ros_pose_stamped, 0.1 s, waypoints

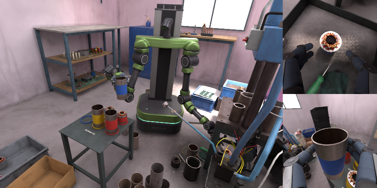R 506 -310 676, 93 35 -11, 34 -94 -5, 70, tips 0 -41 145, 12 46 146, -12 46 147. L 438 553 95, 5 61 -79, 100 -7 0, 86, tips 0 52 145, 12 -51 146, -12 -51 147. Base. Camera 1541 -83 1119, -89 -7 -45, -10 99 4
right_pose: {position: {x: 0.5061, y: -0.3103, z: 0.6761}, orientation: {x: -0.735, y: -0.113, z: -0.655, w: 0.135}}
right_gripper: {position: 0.0700}
right_thumb: {thumb_x: 0.0000, thumb_y: -0.0412, thumb_z: 0.1447}
right_index: {index_x: 0.0115, index_y: 0.0458, index_z: 0.1464}
right_middle: {middle_x: -0.0115, middle_y: 0.0459, middle_z: 0.1465}
left_pose: {position: {x: 0.4381, y: 0.5527, z: 0.0952}, orientation: {x: -0.693, y: -0.643, z: -0.239, w: 0.222}}
left_gripper: {position: 0.0858}
left_thumb: {thumb_x: 0.0000, thumb_y: 0.0521, thumb_z: 0.1454}
left_index: {index_x: 0.0115, index_y: -0.0509, index_z: 0.1463}
left_middle: {middle_x: -0.0115, middle_y: -0.0508, middle_z: 0.1466}
base: {forward: 0.0000, left: 0.0000, turn_left: 0.000}

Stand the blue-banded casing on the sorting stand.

right_pose: {position: {x: 0.5143, y: -0.4017, z: 0.6665}, orientation: {x: -0.737, y: -0.052, z: -0.670, w: 0.075}}
right_gripper: {position: 0.0552}
right_thumb: {thumb_x: 0.0000, thumb_y: -0.0048, thumb_z: 0.1340}
right_index: {index_x: 0.0115, index_y: 0.0139, index_z: 0.1406}
right_middle: {middle_x: -0.0115, middle_y: 0.0140, middle_z: 0.1406}
left_pose: {position: {x: 0.4375, y: 0.5520, z: 0.0951}, orientation: {x: -0.698, y: -0.637, z: -0.240, w: 0.222}}
left_thumb: {thumb_x: 0.0000, thumb_y: 0.0513, thumb_z: 0.1454}
left_index: {index_x: 0.0115, index_y: -0.0512, index_z: 0.1463}
left_middle: {middle_x: -0.0115, middle_y: -0.0511, middle_z: 0.1466}
base: {forward: 0.0002, left: 0.0001, turn_left: 0.001}
